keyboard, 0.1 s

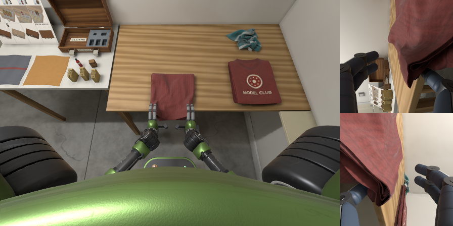R 113 832 354, 0 17 98, 0 -98 17, 61, tips 0 -39 146, 12 40 147, -12 39 147. L -94 831 356, 0 18 98, 0 98 -18, 60, tips 0 38 146, 12 -38 147, -12 -40 147. Base. Head 0 68. Camera 886, 0 93 37, 100 0 0

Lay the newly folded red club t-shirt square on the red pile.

R> f1 x21 thumb 0 3 0 index 0 -4 0 middle 0 -4 0 L> f2 s1 x21 thumb 0 -3 0 index 0 3 0 middle 0 4 0
